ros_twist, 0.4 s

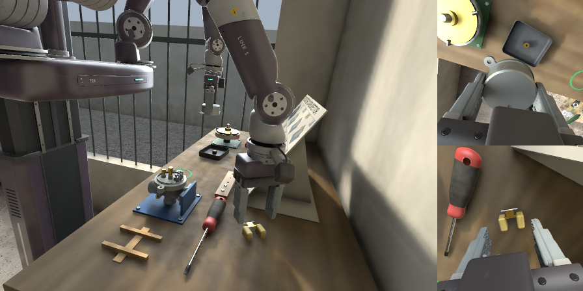R 543 -114 57, 0 0 -100, 82 58 1, 62. L 294 329 182, 0 0 -100, 15 -99 0, 70. Base. Camera 558 -514 325, -24 92 -32, 96 28 9

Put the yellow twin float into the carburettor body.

right_twist: {linear: {x: 0.005, y: 0.001, z: -0.065}, angular: {x: 0.00, y: 0.00, z: 0.00}}
right_gripper: {position: 0.062}
left_twist: {linear: {x: -0.001, y: 0.000, z: 0.000}, angular: {x: 0.00, y: 0.00, z: 0.00}}
left_gripper: {position: 0.060}
cmd_vel: {linear: {x: 0.000, y: 0.000}, angular: {z: 0.000}}
